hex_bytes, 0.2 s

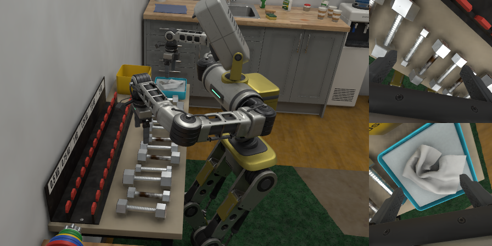R -34 818 1897, 0 100 0, 29 0 96, 96. L -121 771 1199, 0 100 0, -36 0 93, 110. Base. Camera 942, 3 52 86, 100 -5 0

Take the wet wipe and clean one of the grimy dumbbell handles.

7D084D8EB8008008005D1800800800800800800000800800800
